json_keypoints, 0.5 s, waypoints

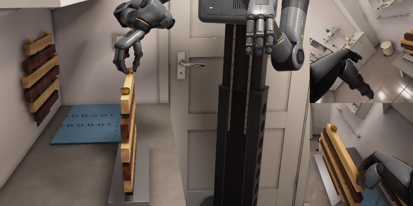R 509 -205 353, 0 1 -100, 90 -43 -1, 18, tips 16 30 123, 25 65 124, 6 64 124, -13 40 60. L 509 216 464, 0 0 -100, -94 -33 0, 96, tips 17 13 122, 29 -106 123, 6 -107 125, -18 -107 121. Camera 1424 490 627, -79 -51 -33, -54 84 -2
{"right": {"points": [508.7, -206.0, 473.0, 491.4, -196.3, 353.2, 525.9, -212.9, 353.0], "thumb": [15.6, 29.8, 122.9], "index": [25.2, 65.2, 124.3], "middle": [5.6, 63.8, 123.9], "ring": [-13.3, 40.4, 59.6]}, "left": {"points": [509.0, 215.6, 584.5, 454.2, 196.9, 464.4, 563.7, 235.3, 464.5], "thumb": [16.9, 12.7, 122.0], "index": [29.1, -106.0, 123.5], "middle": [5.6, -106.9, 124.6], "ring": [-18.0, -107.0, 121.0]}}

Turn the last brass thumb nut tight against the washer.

{"right": {"points": [509.3, -204.3, 473.1, 492.9, -191.7, 353.2, 525.3, -216.5, 353.1], "thumb": [15.9, 28.5, 123.1], "index": [25.2, 67.4, 124.5], "middle": [5.6, 64.8, 123.9], "ring": [-13.3, 40.7, 59.9]}, "left": {"points": [509.1, 215.5, 584.2, 454.3, 196.7, 464.2, 563.8, 235.1, 464.2]}}
